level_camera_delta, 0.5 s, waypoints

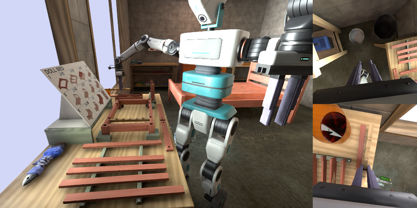R -332 357 1331, 0 100 1, -7 -1 100, 15. L 303 170 333, 0 100 0, -100 0 1, 28. Base. Camera 425, 0 36 93, 100 -1 0

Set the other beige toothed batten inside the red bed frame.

R550416405499500500485 L500500500 B500500500
